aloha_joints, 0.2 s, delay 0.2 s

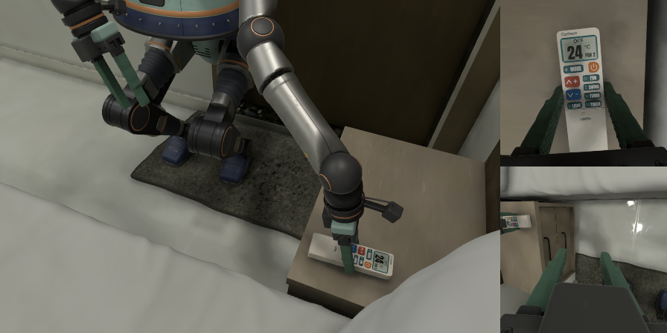R joints 83 2 -82 77 -95 71 -100, 451 148 261, 6 44 -90, -8 -89 -44, 46. L joints 65 18 102 34 88 57 43, 451 611 21, -4 27 -96, 100 7 -2, 51. Torso joints 62. Camera 918 573 691, -65 -26 -71, -39 92 2
[1.135, 0.308, 1.778, 0.594, 1.538, 0.996, 0.754, 0.64, 1.451, 0.027, -1.423, 1.350, -1.662, 1.232, -1.746, 0.58, 0.062]

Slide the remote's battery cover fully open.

[1.304, 0.136, 1.810, 0.994, 1.590, 1.058, 0.449, 0.52, 1.377, 0.044, -1.435, 1.428, -1.751, 1.081, -1.705, 0.58, 0.062]
